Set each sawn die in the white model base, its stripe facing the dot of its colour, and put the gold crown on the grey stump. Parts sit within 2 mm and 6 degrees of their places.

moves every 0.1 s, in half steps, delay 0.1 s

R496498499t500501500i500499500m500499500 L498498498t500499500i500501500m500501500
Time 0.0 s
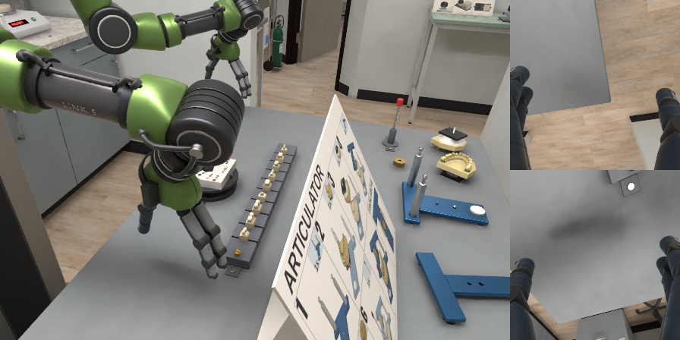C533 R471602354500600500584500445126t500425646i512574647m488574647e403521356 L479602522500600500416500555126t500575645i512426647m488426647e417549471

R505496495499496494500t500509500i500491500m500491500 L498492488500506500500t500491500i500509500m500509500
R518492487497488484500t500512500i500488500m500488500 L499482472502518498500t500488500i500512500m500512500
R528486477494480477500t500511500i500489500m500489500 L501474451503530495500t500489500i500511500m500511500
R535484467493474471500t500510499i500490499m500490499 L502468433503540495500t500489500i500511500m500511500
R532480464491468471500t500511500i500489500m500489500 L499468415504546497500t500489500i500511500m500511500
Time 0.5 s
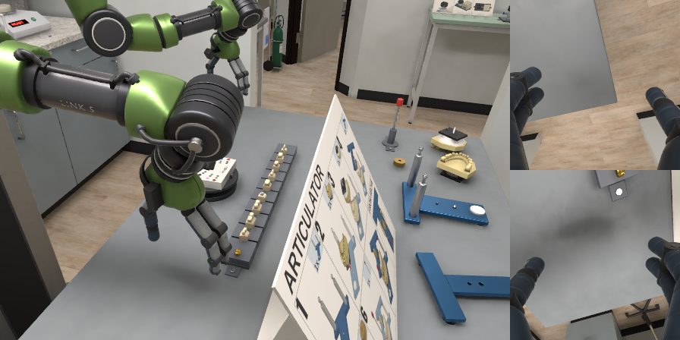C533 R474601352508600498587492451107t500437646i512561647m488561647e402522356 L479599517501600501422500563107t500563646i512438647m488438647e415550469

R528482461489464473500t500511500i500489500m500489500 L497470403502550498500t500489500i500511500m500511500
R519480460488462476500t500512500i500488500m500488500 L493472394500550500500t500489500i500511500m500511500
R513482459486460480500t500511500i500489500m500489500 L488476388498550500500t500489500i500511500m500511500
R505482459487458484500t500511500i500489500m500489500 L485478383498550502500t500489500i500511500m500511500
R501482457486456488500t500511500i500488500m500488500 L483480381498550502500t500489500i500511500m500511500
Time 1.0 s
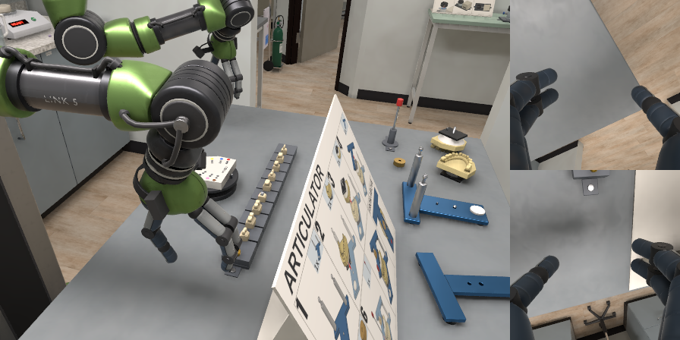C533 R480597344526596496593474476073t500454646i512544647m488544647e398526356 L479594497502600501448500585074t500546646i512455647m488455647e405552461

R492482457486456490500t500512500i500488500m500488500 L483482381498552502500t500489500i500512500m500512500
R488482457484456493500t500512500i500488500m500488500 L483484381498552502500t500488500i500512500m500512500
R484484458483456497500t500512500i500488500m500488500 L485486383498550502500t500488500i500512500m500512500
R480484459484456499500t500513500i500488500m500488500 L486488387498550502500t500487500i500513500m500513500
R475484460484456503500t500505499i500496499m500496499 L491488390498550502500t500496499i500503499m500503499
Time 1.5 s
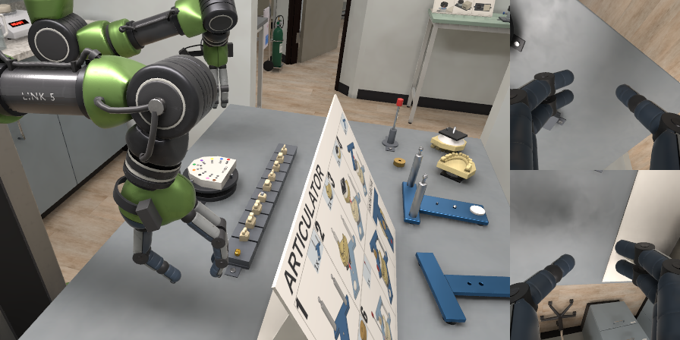C533 R479594336533594495594468509039t500472646i512527647m488527647e393531355 L476591473501600501481499598040t500529646i512472647m488472647e395553458

R468484459485458505500t500513496i500489497m500489497 L491490390498550500500t500487496i500510497m500510497
R464484458483458507500t500504499i500497499m500497499 L491490390498550500500t500497499i500502499m500502499
R458484457484458511500t500512497i500491498m500491498 L491490390498550500500t500488497i500509498m500509498
R454484457484458513500t500498502i500500502m500500502 L491490390498550500500t500501502i500501502m500501502
R448484457487458517500t500505499i500496500m500496500 L491492390498552500500t500496499i500503500m500503500
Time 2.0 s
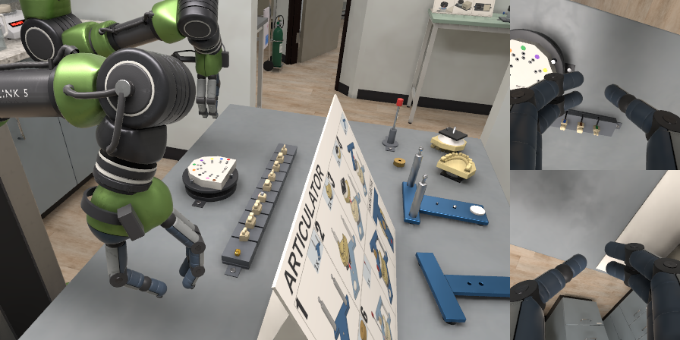C533 R473591327530595495588474540015t500485643i512517645m488517645e388535354 L475589451500600501516499599018t500517643i512481645m488481645e392553458

R442484458489458518500t500494502i500503501m500503501 L491492390498552500500t500488495i500510497m500510497
R436484459489460520500 L493492390498552500500t500503501i500499500m500499500
R428484460492460522500i500503501m500503501 L493492390498550500500
R420486461494460523500 L493494390498550500500
R412486465496460525500 L491494390498550500500i500497501m500497501
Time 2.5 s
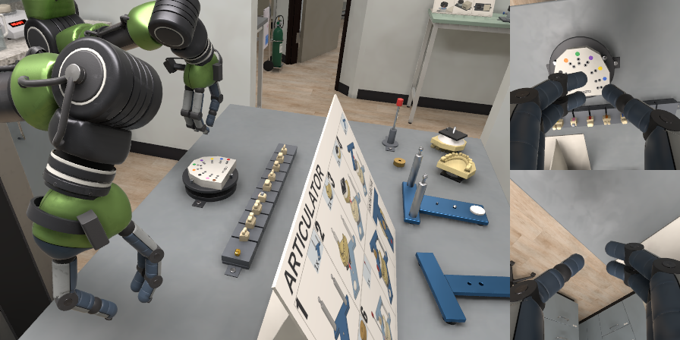C533 R461588319519598495575489565022t500480645i512519646m488519646e381539354 L474588428500600501550499587018t500518645i512482646m488482646e394553458

R407486466501462526500 L491494390498550500500
R407486468503462526500 L491494390498550500500
R411488467506460523500 L491494390498550500500
R424490463505458517500 L491494390498550500500
R440492460502456510500 L491496392498550500500
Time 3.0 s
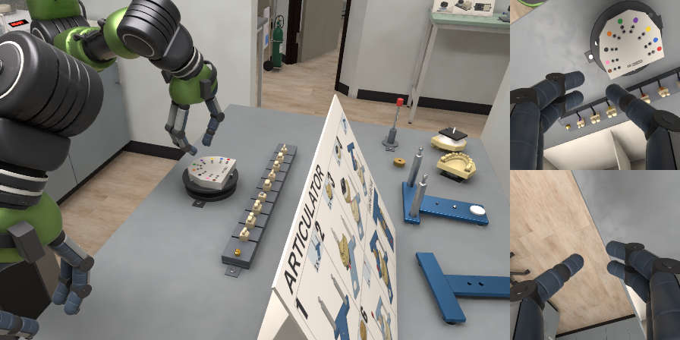C533 R441585311502600500553499585023t500479645i512520647m488520647e369545353 L472587404500600501579500562022t500520645i512481646m488481646e399552452

R453494455501454504500 L491496392498550498500
R459494454498454500500 L493496392498552498500
R463494454500454500500 L493496392498552500500
R463494454498454500500 L491496390498550500500
R465494453498454500500 L491496392498550500500
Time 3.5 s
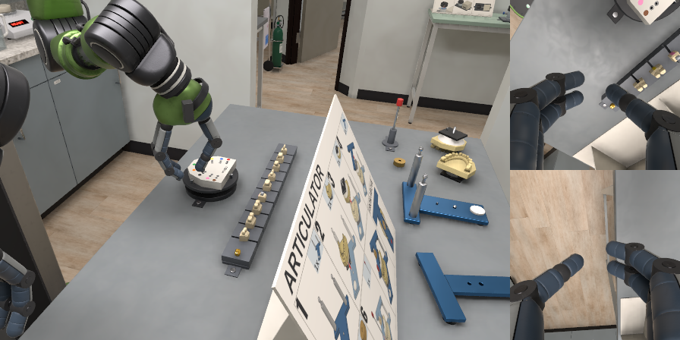C533 R433584302500600501523500597023t500479645i512520647m488520647e360548353 L471586381500600501595500530022t500520645i512481646m488481646e404551443

R465494453498452500500 L491496390498550500500
R463494454500452498500 L493494392498550500500
R464494456500452498500 L493496392498550500500
R464494456500454498500 L493496394498550498500
R465494453498454498500 L491496394498550500500
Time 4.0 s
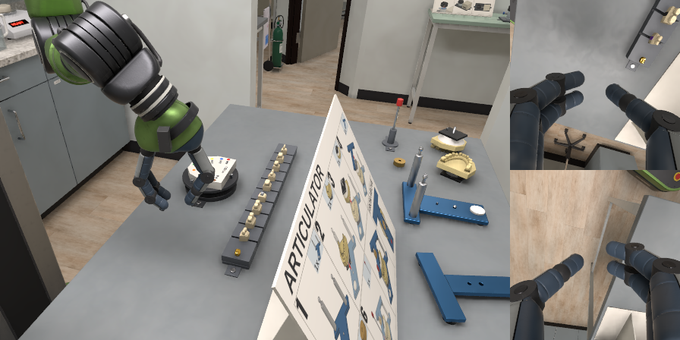C533 R427584293500600500493500600023t500479645i512520647m488520647e354549353 L470586361499600501600501499022t500520645i512481646m488481646e408549434

R466494455498454500500 L491496404498546500500
R466494457500456500500 L493496416498540500500
R474494466500464500500 L495496440498528498500
R482496481
hold
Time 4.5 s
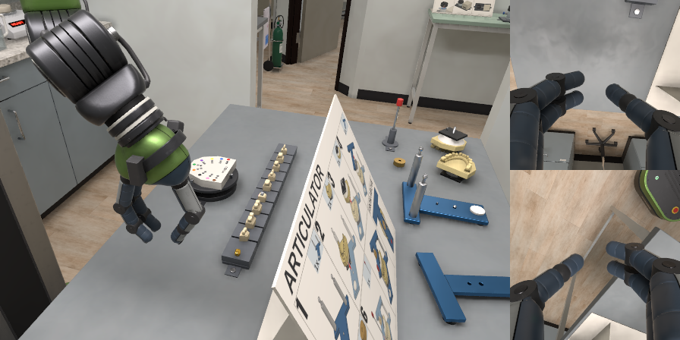C533 R421583284500600500464499593023t500479645i512520647m488520647e350550352 L469585343500600501596500471022t500520645i512481646m488481646e411544424

hold
hold
hold
hold
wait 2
R499498504 L499498504
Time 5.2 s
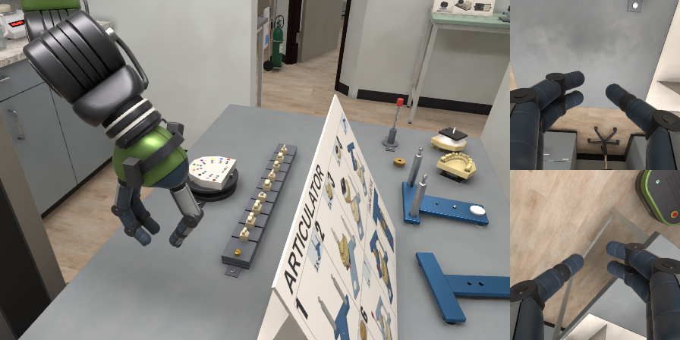C533 R420583284500600500462500593023t500479645i512520647m488520647e349550352 L469585343500600500595500470022t500520645i512481646m488481646e412544423

hold
hold
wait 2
R498498502 B500501502
B499509511
B497523528
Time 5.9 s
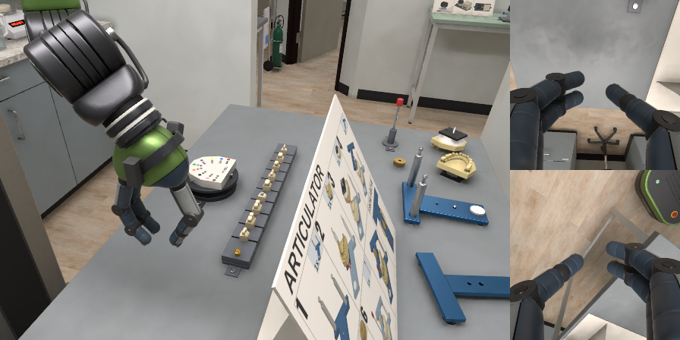C533 R420583284500600500462500593023t500479645i512520647m488520647e349550353 L469585343500600500595500470022t500520645i512481646m488481646e412544424

B495538545
B494548557
B493553563
B492551562
B493544553
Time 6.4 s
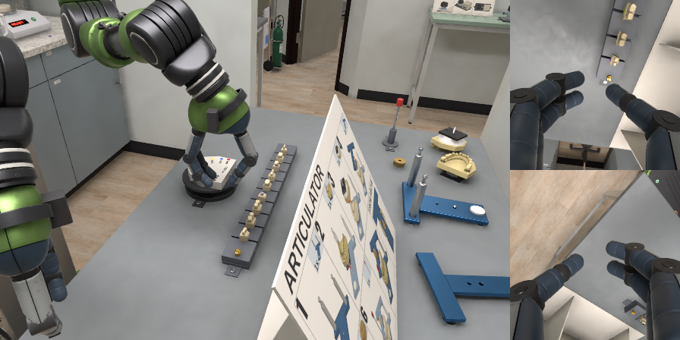C533 R451583317500600500447500585023t500479645i512520647m488520647e369551373 L489585383500600500599500486022t500520645i512481646m488481646e418545453

B496531538
B498515520
hold
hold
hold
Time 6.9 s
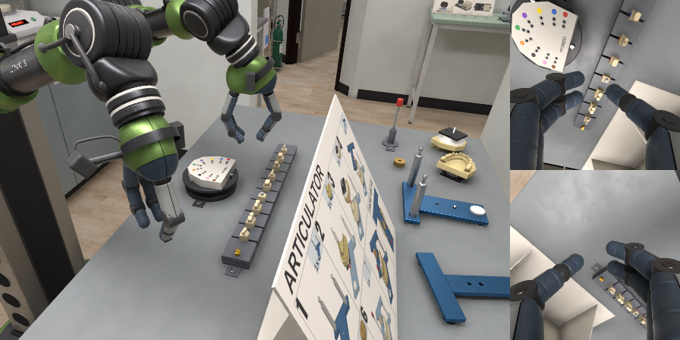C533 R467582343500600499438500578023t500479645i512520647m488520647e380550388 L497585414500600499600500498022t500520645i512481646m488481646e420544474

hold
hold
hold
hold
hold
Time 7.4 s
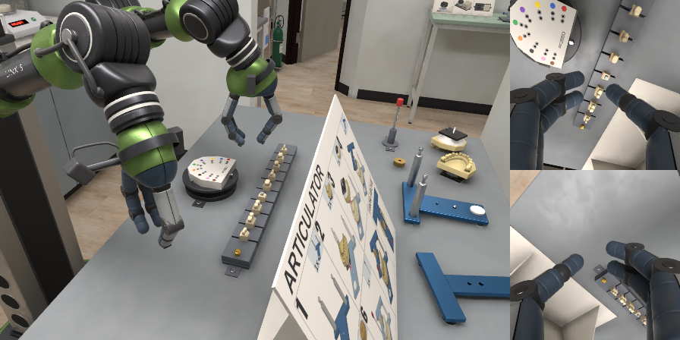C533 R468582343500600500438500578023t500479645i512520647m488520647e380551388 L498585413500600500600500498022t500520645i512481646m488481646e420544474

hold
hold
hold
hold
hold
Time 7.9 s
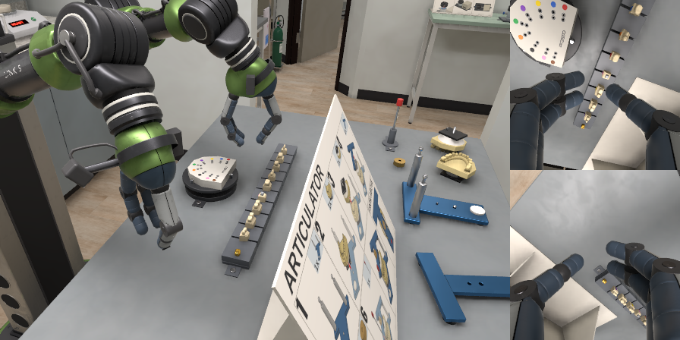C533 R467583342500600500438500578023t500479645i512520647m488520647e380550388 L498585412500600500600500498022t500520645i512481646m488481646e420544474

L507512495489498505500
L516526484477494512500
L525540477468492515500
L529544473464490516500
L527548477462490516500
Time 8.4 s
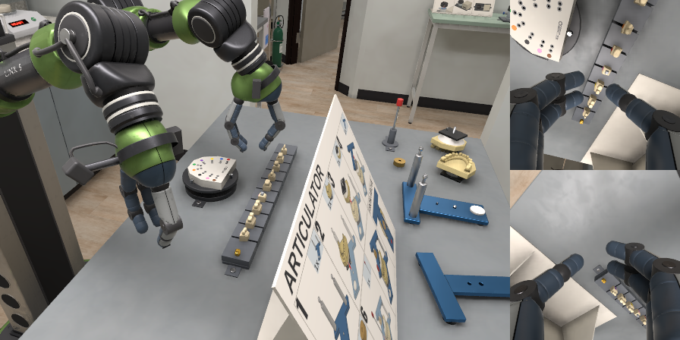C533 R467583342500600500438500578023t500479645i512520647m488520647e380550388 L500589410496599491600504500022t500520645i512481646m488481646e422544474

L522552480462490516500
L518554486462490516500
L513554491462490514500
L509550495469492511500
L504542498477494508500
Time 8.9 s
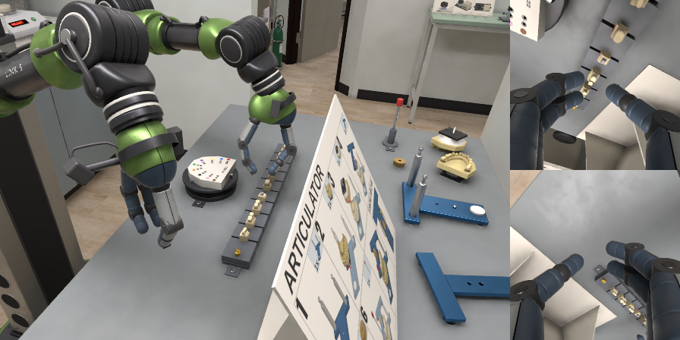C533 R467583342500600500438500578023t500479645i512520647m488520647e380550388 L504599405486593466599516504022t500520645i512481646m488481646e426543476

L500528500
L498514502494498501500
hold
hold
hold
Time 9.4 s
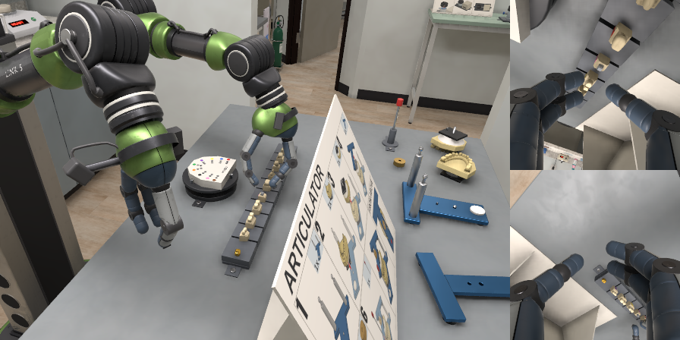C533 R467583342500600500438500578023t500479645i512520647m488520647e380550388 L505605404484588456598520505022t500520645i512481646m488481646e426543478

L498516502
L498534500
L498544500
L498540500
L498530502
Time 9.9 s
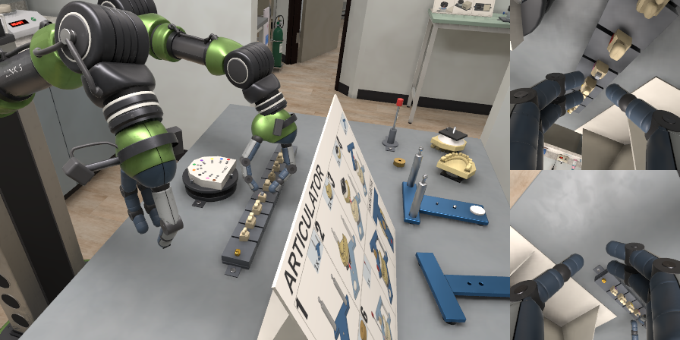C533 R467583342500600500438500578023t500479645i512520647m488520647e380550388 L505610404484588456598520505022t500520645i512481646m488481646e427543477

L498522502
hold
hold
hold
Lt500497500i500503500m500503500
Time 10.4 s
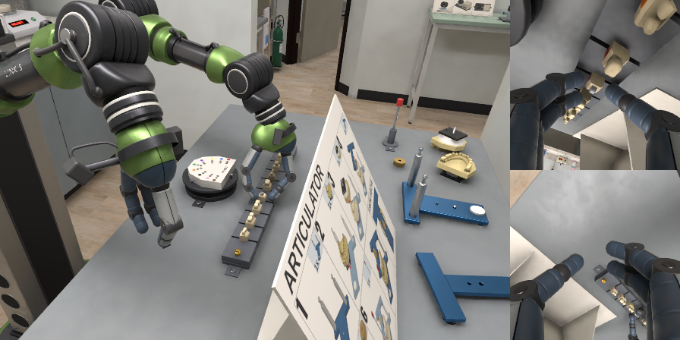C533 R467583342500600500438500578023t500479645i512520647m488520647e380550388 L505613404484588456598520505021t500519645i512481646m488481646e427543477

L498504502500500502500i500504500m500504500
Lt500497500
Lt500497501i500504500m500504500
Lt500497501i500504500m500504500
Lt500497501i500504500m500504500
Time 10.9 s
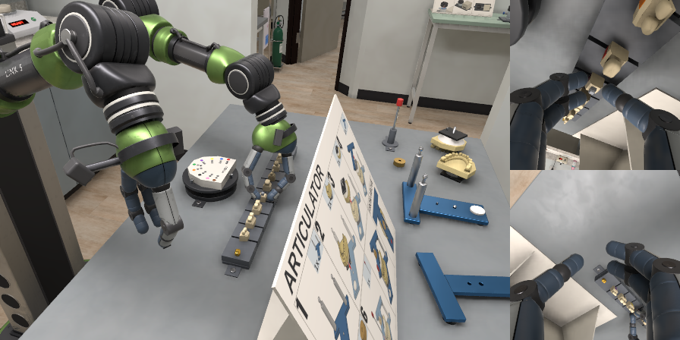C533 R468583342500600500438500578023t500479645i512520647m488520647e380550388 L505614404484588456598520505013t500515645i512485646m488485646e427543477

Lt500501500i500499500m500504500
Li500499500m500504500
Lm500504500
Lm500504500
Lm500504500
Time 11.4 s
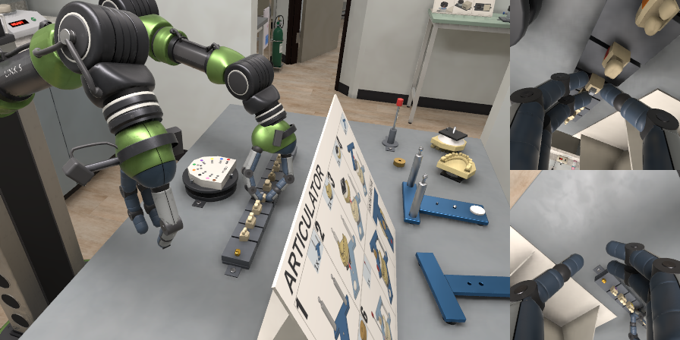C533 R467583342500600500438500578023t500479645i512520647m488520647e380550388 L505614404484588456598520505009t500514645i512485647m488490646e428543477

Lm500504500
Lt500499499i500502499m500501499
Lt500495499i500505499m500502499
L498496504
L498484502
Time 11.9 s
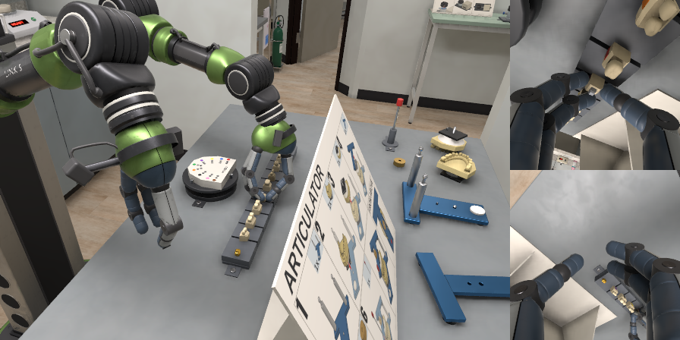C533 R467583342500600500438500578023t500479645i512520647m488520647e380550388 L505614404484588456598521505005t500513644i512486646m488495646e427543477

L498470502t500499500
L496452502500494500500m500499500
L492444503500488500500
L487444507500474500500
L481450508500464500500m500501500
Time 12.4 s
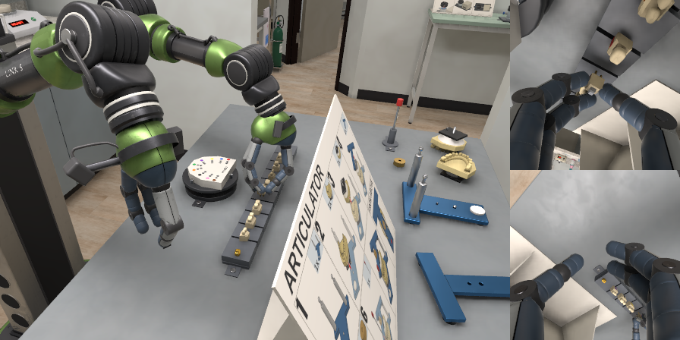C533 R468583342500600500438500578023t500479645i512520647m488520647e380550388 L505608404485588455598521507005t500513645i512486647m488495645e426544478

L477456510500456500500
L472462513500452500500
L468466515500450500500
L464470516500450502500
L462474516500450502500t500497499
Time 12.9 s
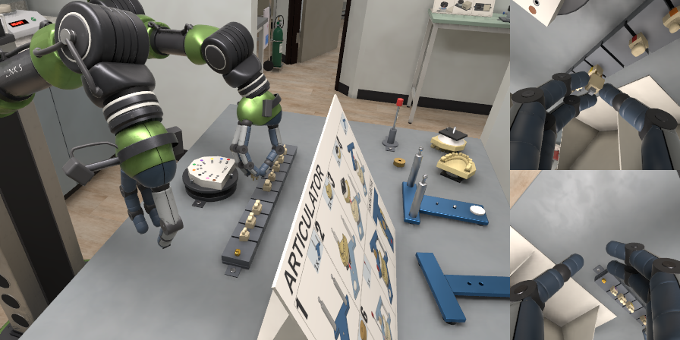C533 R467583342500600500438500578023t500479645i512520647m488520647e380550388 L500599406498588453591521535005t500513645i512486647m488496645e418547481

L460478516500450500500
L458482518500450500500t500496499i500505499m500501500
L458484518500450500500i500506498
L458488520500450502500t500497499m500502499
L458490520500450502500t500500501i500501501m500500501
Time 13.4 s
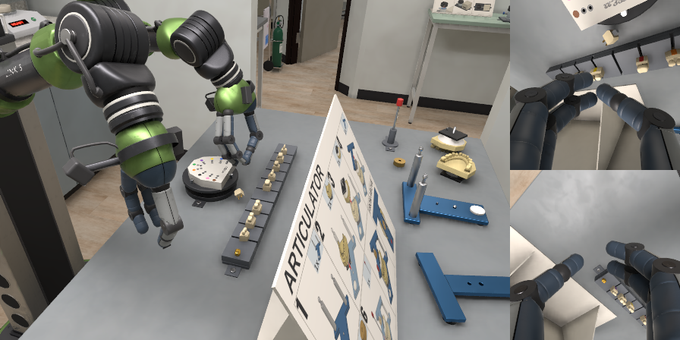C533 R467583342500600500438500578023t500479645i512520647m488520647e380550388 L493595409514588455574521564000t500510644i512490646m488496645e410549484

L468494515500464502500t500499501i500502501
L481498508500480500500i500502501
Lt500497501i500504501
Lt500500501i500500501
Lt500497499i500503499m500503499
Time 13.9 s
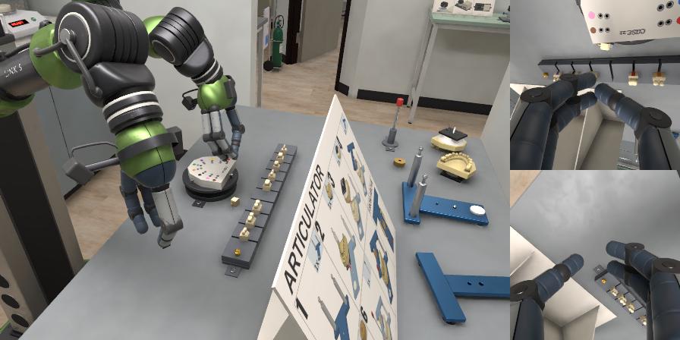C533 R467583342500600500438500578023t500479645i512520647m488520647e380550388 L488594412524588459557522579000t500508645i512493647m488496646e407550485

Rt500498500i500502500m500502500 Lt500495497i500504497m500504498
R503500512504506498500t500490500i500510500m500510500 L501496512t500498498i500502498m500501499
R507504529508512497500t500487500i500513500m500513500 L505490527500502500500t500506500i500494500m500493500
R516508552515522496500 L513488550502506500500t500513501i500487501m500485500
R522512571519532494500 L520488571504510502500t500514502i500486502m500485501
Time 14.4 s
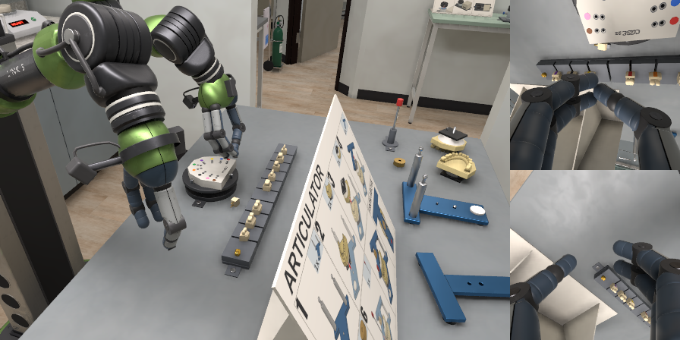C533 R468583344501600503441498581042t500470645i512529647m488529647e380550388 L488594414524588459557521579000t500509644i512493645m488494646e407550486

R529516584521540492500 L528486594506514505500i500490501
R532518592521544492500 L534486610510518505500t500504500
R534520596521546492500 L537486623511520505500
R533520600521546494500 L538484627514522504500
R535522602519548494500 L538484629514522504500
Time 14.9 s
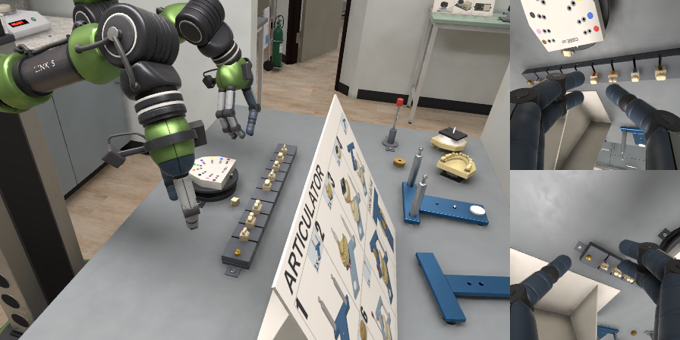C533 R475587362508598516465488593050t500466645i512533647m488533647e382550390 L495591433516591461565520573022t500520645i512481647m488481647e405551492

R535522604517548494500 L538484629514522502500
R537524607513550495500 L538486629516520502500
R536528609510550497500 L538486627516520502500
R538532611506552497500 L536486627518522502500
R538536611502552498500 L538486627518522500500
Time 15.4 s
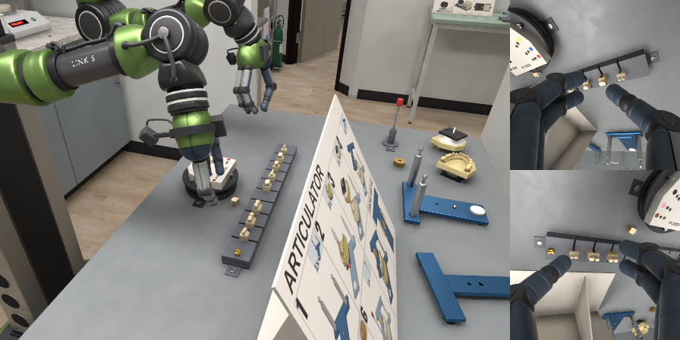C533 R483592383518596521498479598050t500466645i512533647m488533647e386549394 L502588459509595469575514564022t500520645i512481647m488481647e405552496

R537542607496550502500 L538486627518524500500
R533550600491548507500 L536486627520524500500
R527560581487544513500 L536486629522524500500
R520566558484540520500 L536486627522524500500
R512566534483530528500 L538486627522526500500
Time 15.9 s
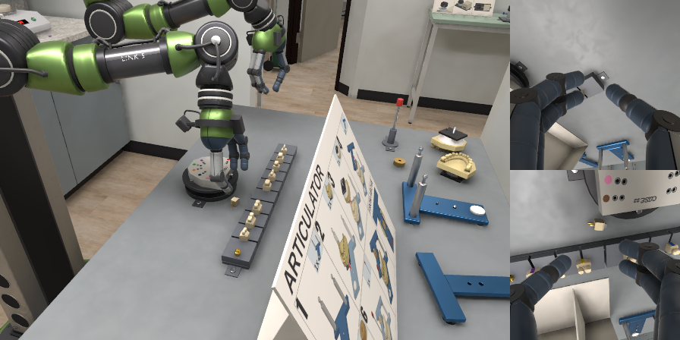C533 R490602403520598510531484594050t500466645i512533647m488533647e397545401 L510586485504598480585507552022t500520645i512481647m488481647e409551499

R506558517484516536500 L537486625522526500500
R501540506490506533500 L534486616522526500500
L531486606522524500500
R496506498499500510500 L525488587518520500500
L517490568514516500500
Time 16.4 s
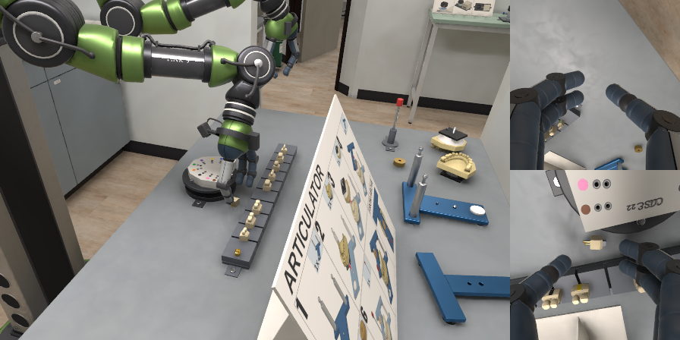C533 R491612406500600500542500591050t500466645i512533647m488533647e415535406 L519584511500600496593501535022t500520645i512481647m488481647e418549503

L509492545510510501500
hold
hold
hold
hold
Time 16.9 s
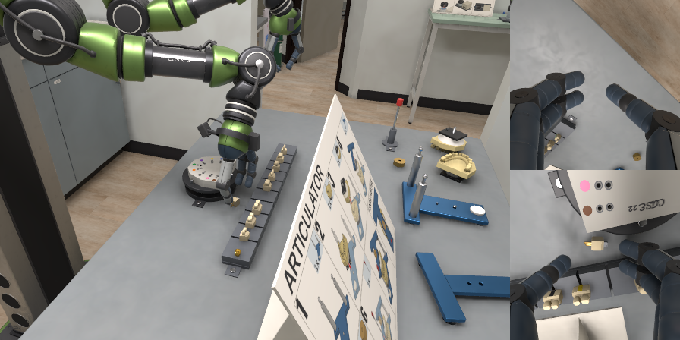C533 R491612406500600500542500591050t500466645i512533647m488533647e416534406 L520583517500600500595500531022t500520645i512481647m488481647e420549504

hold
R496498500
hold
R494498497 L494498497
L494498495
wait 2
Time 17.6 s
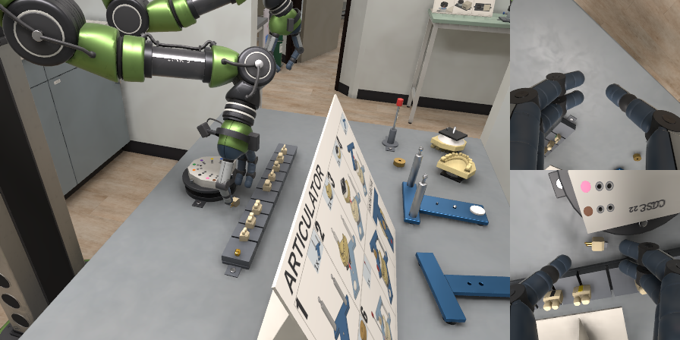C533 R491612406500600500542500591050t500466645i512533647m488533647e416535406 L520583517500600500595500531022t500520645i512481647m488481647e419549504

hold
hold
R496512498
R496526496500502500500
R494534495
R496532498
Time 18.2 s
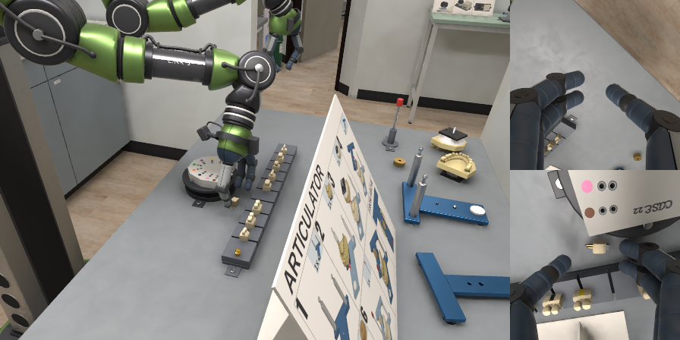C533 R491615405500600500542500591050t500466645i512533647m488533647e416534406 L520583517500600500595500531022t500520645i512481647m488481647e419549504

R496526498
R498516498
R495510491
R494504485
R490500479
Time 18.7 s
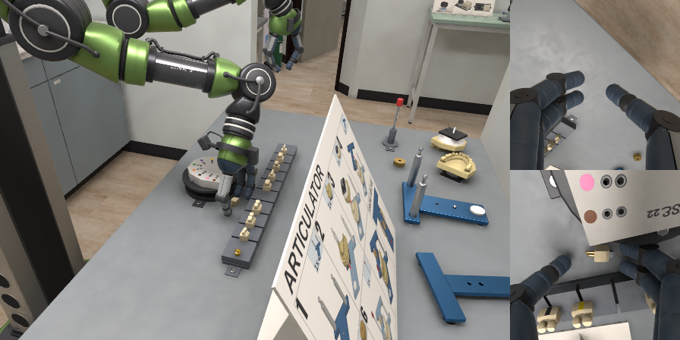C533 R490619405500600500542500591050t500466645i512533647m488533647e418533406 L520583517500600500595500531022t500520645i512481647m488481647e419549504

R488498477
R485498474
R485498472
R483500470
R483498468
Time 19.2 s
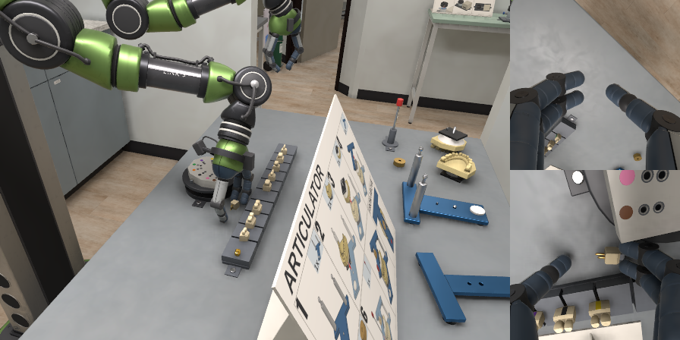C533 R488619399500600500542500591050t500466645i512533647m488533647e414536404 L520583517500600500595500531022t500520645i512481647m488481647e419549504

R481498468
R480498466
R482498466
R480500464
R482500466
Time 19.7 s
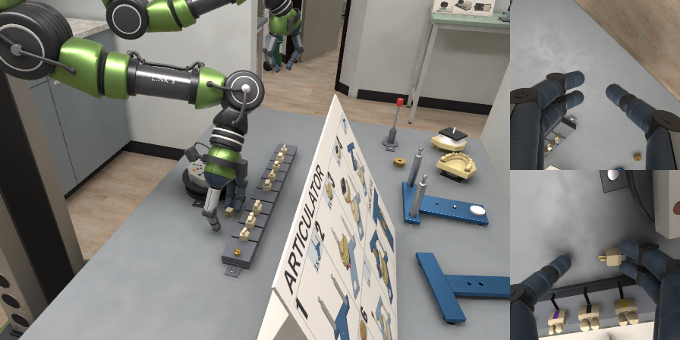C533 R485619393500600500542500591050t500466645i512533647m488533647e410539401 L520583517500600500595500531022t500520645i512481647m488481647e419549504

R482498466
R481498468
R481498470
R483500472
R486498478
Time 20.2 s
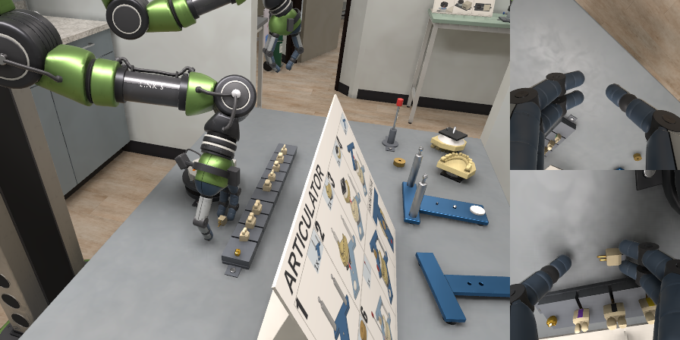C533 R482619387500600500542500591050t500466645i512533647m488533647e406541399 L520583517500600500595500531022t500520645i512481647m488481647e419549504

R493494489
R498488500
R500476504
R500464504
R498456502
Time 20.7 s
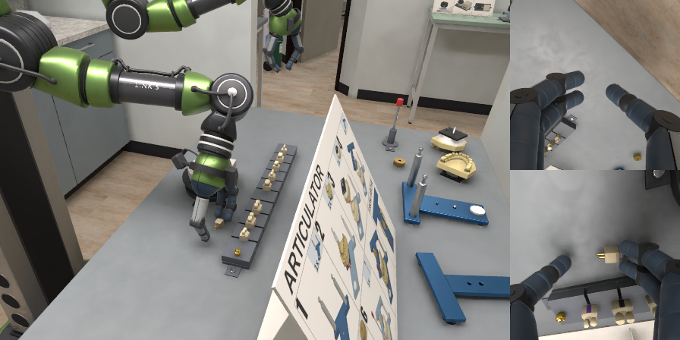C533 R481617386500600500542500591050t500466645i512533647m488533647e404542398 L520583517500600500595500531022t500520645i512481647m488481647e419549504

R498454500
R496466500
hold
hold
hold
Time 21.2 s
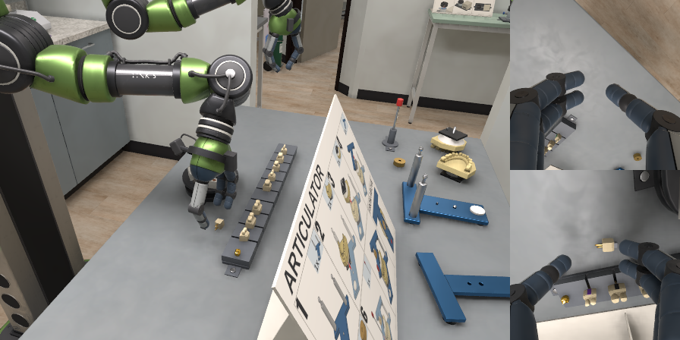C533 R481610386500600500542500591050t500466645i512533647m488533647e403543398 L520583517500600500595500531022t500520645i512481647m488481647e419549504

hold
hold
R498498498
R500498498
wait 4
R500500502500486500500t500508500i500491500m500491500
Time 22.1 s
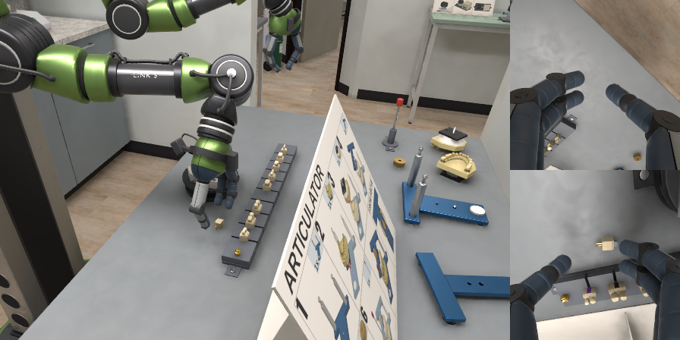C533 R482610386500600500542500591050t500466645i512533647m488533647e403543398 L520583517500600500595500531022t500520645i512481647m488481647e419549504

R502500504500472502500t500512500i500488500m500488500
R501500506500460502500t500512500i500487500m500487500
R503498508500456502500t500502499i500497499m500497499
R501498508500454500500t500511496i500491497m500491497
R501498508500454500500t500502500i500498500m500498500
